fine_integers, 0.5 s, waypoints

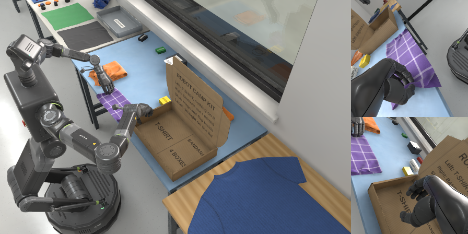R 427 -241 192, 8 6 -100, 79 61 10, 39, tips 15 20 124, 21 74 126, 4 74 126, -13 75 122, -28 76 109. L 420 252 13, 0 -5 -100, -5 100 -5, 4, tips 17 -43 120, 21 -60 123, 4 -65 124, -13 -65 122, -27 -67 109. Base. Camera -55 -1234 1385, 39 55 -74, 82 -57 1
42659,-24081,19167,13676,27778,1397,3928,1520,1963,12445,2091,7389,12560,395,7393,12578,-1271,7488,12155,-2773,7645,10945,41962,25186,1267,-718,31388,-787,441,1667,-4308,11978,2089,-5977,12308,385,-6522,12368,-1296,-6469,12199,-2713,-6660,10919,0,0,0

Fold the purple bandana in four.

42632,-24072,19184,13674,27775,1396,3928,1546,2010,12446,2089,7395,12558,397,7399,12575,-1266,7441,12151,-2761,7575,10942,41958,25234,1205,-724,31383,-788,1214,1578,-3782,12257,2087,-6206,12412,384,-6423,12458,-1247,-6099,12200,-2705,-6208,10917,4,0,-2
